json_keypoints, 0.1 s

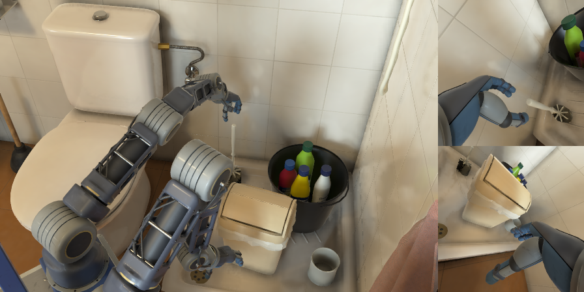R 548 -31 325, 0 0 -100, 100 0 0, 81, tips 13 -10 103, 18 89 104, 3 90 105, -11 90 102. L 900 407 428, 0 0 -100, -97 -26 0, 46, tips 13 -10 104, 20 -68 105, 5 -69 105, -9 -34 55. Camera 130 -621 1525, 41 59 -70, 82 -57 0
{"right": {"points": [548.6, -30.6, 445.1, 498.2, -30.6, 325.2, 598.8, -30.6, 325.1], "thumb": [12.5, -10.3, 103.3], "index": [17.8, 89.0, 104.3], "middle": [3.3, 89.6, 105.3], "ring": [-10.6, 89.9, 102.2]}, "left": {"points": [900.2, 406.9, 548.3, 868.2, 398.1, 428.4, 931.6, 415.3, 428.2], "thumb": [12.7, -10.3, 104.2], "index": [19.7, -68.4, 105.2], "middle": [5.2, -68.7, 104.8], "ring": [-8.7, -33.8, 55.5]}}

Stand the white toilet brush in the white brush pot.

{"right": {"points": [548.5, -30.6, 445.1, 498.1, -30.6, 325.2, 598.7, -30.6, 325.1]}, "left": {"points": [908.7, 406.3, 530.6, 877.3, 397.6, 410.5, 941.2, 414.9, 410.8], "thumb": [12.8, -10.0, 104.2], "index": [19.7, -69.0, 105.2], "middle": [5.2, -68.9, 104.9], "ring": [-8.7, -33.8, 54.7]}}
